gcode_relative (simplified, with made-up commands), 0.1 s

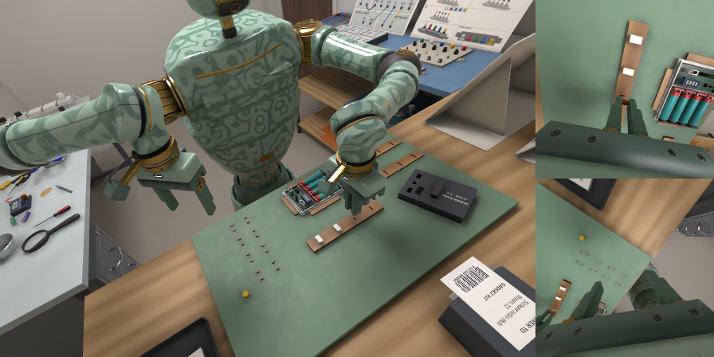R 427 -278 181, -1 0 -100, -71 -70 1, 78. L 553 24 66, 0 0 -100, -100 1 0, 11. Base. Camera 822 -239 533, -69 23 -68, 48 86 -20

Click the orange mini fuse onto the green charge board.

T2 G91 G1 X-16.1 Y-6.1 Z6.9 A0.0 B0.0 C0.0 S0.0
